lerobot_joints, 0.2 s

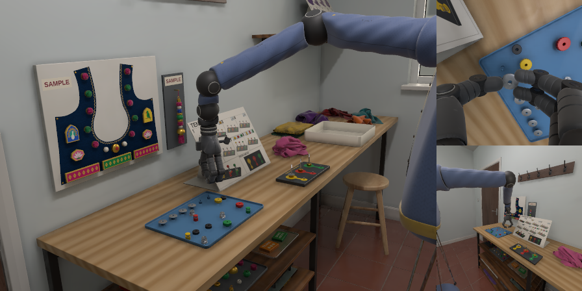R joints 101 21 -121 83 -64 12 0, 873 -111 82, 1 0 -100, -89 46 -1, 15, tips 0 -21 159, 15 17 160, -15 17 160. Torso joints 727. Camera 3 915 581, 61 -75 -26, -78 -62 -4
{"j1.pos": 100.8, "j2.pos": 21.0, "j3.pos": -120.7, "j4.pos": 83.4, "j5.pos": -64.1, "j6.pos": 12.1, "j7.pos": -0.1, "grip.pos": 10, "thumb_x.pos": 0.0, "thumb_y.pos": -20.6, "thumb_z.pos": 158.6, "index_x.pos": 15.2, "index_y.pos": 16.8, "index_z.pos": 159.6, "middle_x.pos": -15.2, "middle_y.pos": 17.2, "middle_z.pos": 160.2, "t1.pos": 726.6}

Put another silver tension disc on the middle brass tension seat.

{"j1.pos": 101.6, "j2.pos": 25.8, "j3.pos": -120.4, "j4.pos": 86.7, "j5.pos": -65.3, "j6.pos": 11.6, "j7.pos": 4.3, "grip.pos": 8, "thumb_x.pos": 0.0, "thumb_y.pos": -19.2, "thumb_z.pos": 157.8, "index_x.pos": 15.2, "index_y.pos": 16.6, "index_z.pos": 159.3, "middle_x.pos": -15.2, "middle_y.pos": 15.1, "middle_z.pos": 159.4, "t1.pos": 725.5}
